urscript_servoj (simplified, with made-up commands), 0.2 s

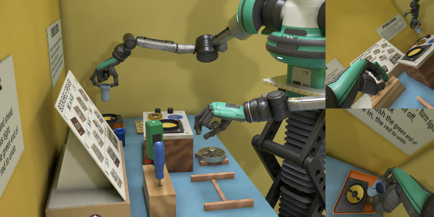R joints 10 54 13 78 37 -65 23, 468 -636 189, 2 0 -100, 78 -62 2, 26, tips 17 19 107, 16 75 108, 6 45 63, -10 43 56, -22 42 51. L joints 51 55 -83 117 -17 -18 79, 451 16 190, 41 -42 -81, -56 58 -59, 10, tips 15 -34 125, 24 -60 126, 6 -59 126, -10 -40 66, -22 -39 60. Torso joints 373. Base. Camera 1107 858 593, -50 -81 -30, -85 53 -2
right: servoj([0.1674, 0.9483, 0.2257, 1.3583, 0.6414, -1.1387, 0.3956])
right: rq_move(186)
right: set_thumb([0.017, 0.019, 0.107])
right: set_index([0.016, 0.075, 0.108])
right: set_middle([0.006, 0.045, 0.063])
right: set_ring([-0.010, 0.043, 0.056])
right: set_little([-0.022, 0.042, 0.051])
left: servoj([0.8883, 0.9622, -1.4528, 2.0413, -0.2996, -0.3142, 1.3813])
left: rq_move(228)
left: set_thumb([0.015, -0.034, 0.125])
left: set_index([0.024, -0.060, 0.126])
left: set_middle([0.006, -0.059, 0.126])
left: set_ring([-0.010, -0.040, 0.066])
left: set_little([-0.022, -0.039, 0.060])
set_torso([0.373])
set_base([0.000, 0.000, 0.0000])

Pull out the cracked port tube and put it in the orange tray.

right: servoj([0.3427, 0.9123, 0.1110, 1.1207, 0.5445, -1.0410, 0.4140])
right: rq_move(227)
right: set_thumb([0.017, 0.030, 0.104])
right: set_index([0.018, 0.063, 0.104])
right: set_middle([0.006, 0.044, 0.063])
right: set_little([-0.021, 0.042, 0.051])
left: servoj([0.8872, 0.9622, -1.4521, 2.0414, -0.3007, -0.3135, 1.3821])
left: rq_move(227)
set_base([0.000, 0.000, 0.0001])
